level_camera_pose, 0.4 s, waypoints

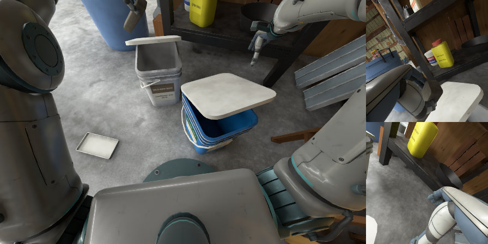R 318 350 538, -1 100 0, 21 0 98, 93, tips 15 -10 122, 21 103 119, 4 105 123, -13 105 119, -28 101 98. L -173 199 613, 26 92 28, -13 32 -94, 34, tips 15 -23 122, 21 -72 123, 4 -72 124, -12 -67 119, -28 -66 108. Camera 798, 0 88 47, 100 0 0
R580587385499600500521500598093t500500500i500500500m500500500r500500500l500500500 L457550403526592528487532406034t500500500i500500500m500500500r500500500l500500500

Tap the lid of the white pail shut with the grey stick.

R579587384 L469546407531591529491533406019t503467486i499522495m500513495r501500500
